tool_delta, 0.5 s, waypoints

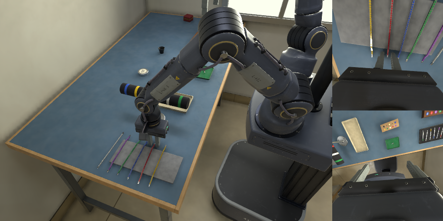R 162 352 939, 0 100 0, 50 0 87, 110. L -78 697 527, 0 100 0, -95 0 31, 19. Camera 709, -3 70 71, 100 5 0

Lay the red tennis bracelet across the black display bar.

R500500500500500500500 L500500497500500500481
